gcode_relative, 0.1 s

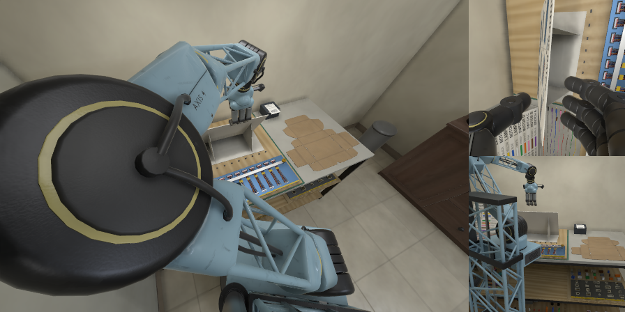R 593 278 369, 33 18 -93, -82 -42 -37, 46, tips 0 -36 176, 30 33 178, 0 33 178, -30 33 178. Base. Head 7 54. Camera 13 212 828, 59 7 -81, 12 -99 0

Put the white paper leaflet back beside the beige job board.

M2
